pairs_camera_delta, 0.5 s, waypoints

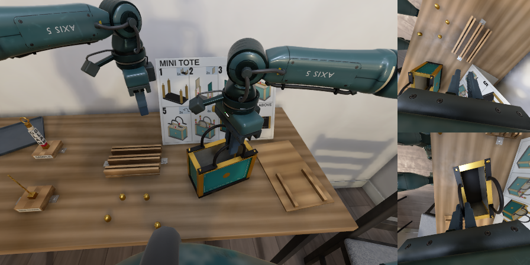R 79 35 459, 0 73 69, -39 -63 67, 7. L -148 -65 505, 0 73 69, -39 -63 67, 17. Base. Head -9 43. Camera 522, 0 -73 -69

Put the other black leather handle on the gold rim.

R: position x=+0 y=+4 z=+4 rotation rx=+0.0 ry=+0.1 rz=+0.7 grip=-7 | L: rotation rx=-0.1 ry=-0.2 rz=+0.0 | base forward=+0 left=+0 turn_left=+0.0 | head pan=-0.1 tilt=+0.0
